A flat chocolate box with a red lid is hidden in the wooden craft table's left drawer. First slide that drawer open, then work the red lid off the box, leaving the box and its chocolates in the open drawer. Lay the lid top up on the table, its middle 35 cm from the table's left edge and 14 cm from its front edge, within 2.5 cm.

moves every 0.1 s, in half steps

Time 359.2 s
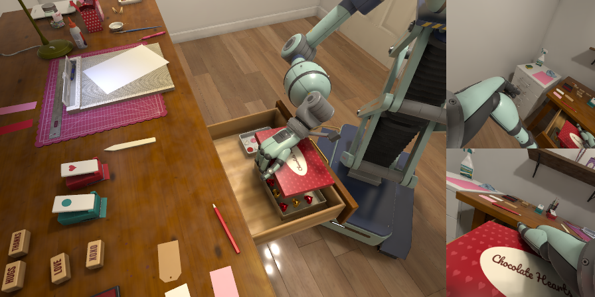C551 R525647348485595472409476467000t558599578i522552569m505548562r488549562e559617456 L638572322426565519516490598096t515512623i521394624m504394625r487393622e736597333

Rt504498501m500501497r500500498
Rt506497501i501500497m500501497r500500498 L501502503
R501496503m500501497r500500498e495506481 L501506503e496512500
Ri500500497m500501497r500500498e494512480 L501512503e494518499
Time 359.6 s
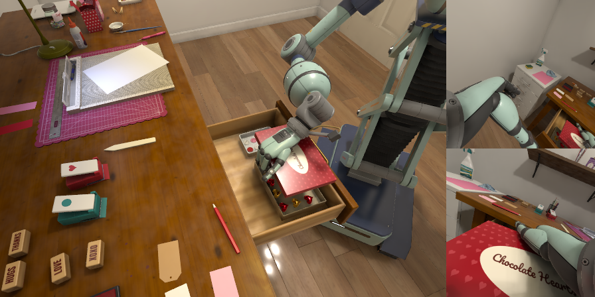C551 R525647348485595472409476468000t563597579i523552566m505547560r488548561e559617456 L638573322426565519516490598096t515512623i521394624m504394625r487393622e737597333

Ri500500497m500501497r500500498e494520478 L501518503e494524499
Rm500501497r500500498e494522478 L501522503e496528500
Ri500500497m500501497r500500498e492526477 L501528503e496532500
R502496501m500501497r500501498e492528477 L501532503e496536500
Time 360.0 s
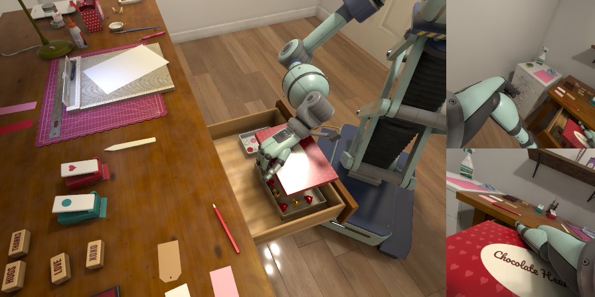C551 R525647348485595472409476467000t563597579i523551564m505546558r488547559e557621455 L638579322426565519516490598096t515512623i521394624m504394625r487393622e737603333

R500496500m500501497r500501498e491530474 L501534503e496540500
Ri500500497m500501497r500501498e491532474 L501536503e496542500
Rt501499501m500501497r500501497e491534474 L501540503e496544500
Rm500501497e491534474 L501540503e496546500
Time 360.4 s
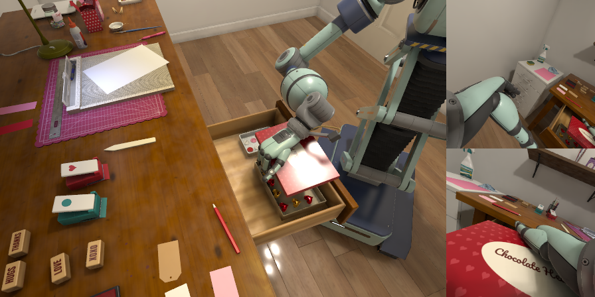C551 R525647348485595472409476467000t564596579i523550563m505546556r488546558e555628454 L638588322426565519516490598096t515512623i521394624m504394625r487393622e737611333

Ri500500497m500501497r500501497e491532474 L501540503e496546500
Rr500501497e491532474 L501538503e496544500
Rm500501497e492532473 L501538503e496544500
Rr500501497e492532473 L501536503e494542499
